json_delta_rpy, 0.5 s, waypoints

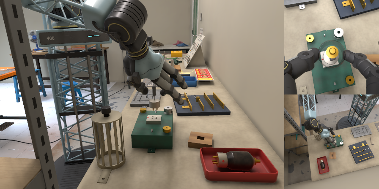R 601 369 168, -53 30 -79, 49 87 0, 40, tips 0 -33 175, 30 96 176, 0 30 177, -30 95 176. Base. Camera 1281 265 380, -95 9 -31, 11 99 -5

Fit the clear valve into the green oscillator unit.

{"arm": {"position": {"x": -1.7, "y": -1.7, "z": -16.9}, "rotation": {"roll": -0.6, "pitch": -0.1, "yaw": -0.5}, "grip": 0.17, "thumb": {"thumb_x": 0.0, "thumb_y": 31.2, "thumb_z": -11.8}, "middle": {"middle_x": 0.0, "middle_y": -45.1, "middle_z": -21.0}, "ring": {"ring_x": 0.0, "ring_y": 0.0, "ring_z": 0.1}}}
